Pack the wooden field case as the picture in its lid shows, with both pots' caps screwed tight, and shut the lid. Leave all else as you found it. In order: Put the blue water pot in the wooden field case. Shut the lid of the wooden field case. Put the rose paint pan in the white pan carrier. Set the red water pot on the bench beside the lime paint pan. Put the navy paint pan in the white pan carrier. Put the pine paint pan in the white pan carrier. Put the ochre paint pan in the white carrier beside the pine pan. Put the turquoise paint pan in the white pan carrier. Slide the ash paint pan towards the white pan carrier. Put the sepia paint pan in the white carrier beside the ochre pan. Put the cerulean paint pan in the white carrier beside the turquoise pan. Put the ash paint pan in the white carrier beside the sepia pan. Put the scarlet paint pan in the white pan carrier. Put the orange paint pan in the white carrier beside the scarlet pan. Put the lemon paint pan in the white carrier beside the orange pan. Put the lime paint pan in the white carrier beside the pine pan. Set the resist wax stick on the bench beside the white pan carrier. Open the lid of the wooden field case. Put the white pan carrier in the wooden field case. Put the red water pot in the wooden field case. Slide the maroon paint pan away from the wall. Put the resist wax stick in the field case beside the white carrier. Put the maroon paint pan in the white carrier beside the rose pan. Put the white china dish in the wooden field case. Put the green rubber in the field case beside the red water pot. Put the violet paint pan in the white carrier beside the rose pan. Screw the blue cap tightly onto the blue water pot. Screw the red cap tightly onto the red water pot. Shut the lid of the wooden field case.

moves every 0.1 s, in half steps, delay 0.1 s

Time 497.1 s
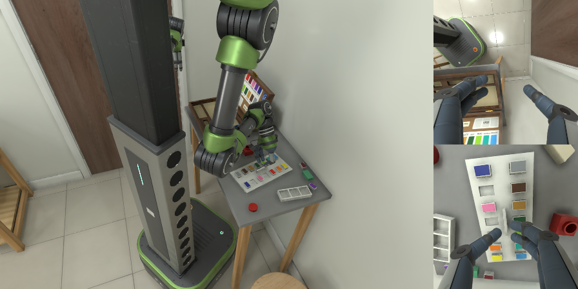C543 R556708446500600500448500585013t500484645i512515647m488515647e504642387 L454664578500600500484500599059t500539646i512462647m488463647e436649487

R500516497
R500534497
R500544497
R500544500
R499532498
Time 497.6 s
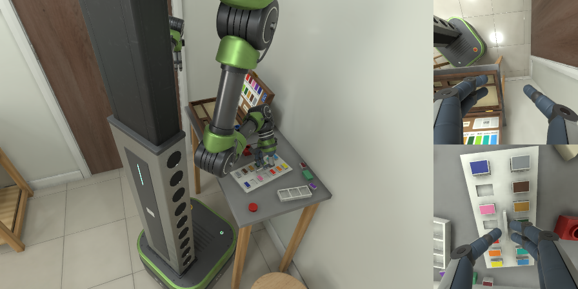C543 R557714446500600500448500585013t500484645i512515647m488515647e504642388 L454664577500600500484500599059t500539646i512462647m488463647e436649487

R499520498t500504500i500495500m500495500
R499510498t500505500
R499506498t500505500i500494500m500494500
Rt500505500i500494500m500494500
R499502498t500503500i500494500m500494500
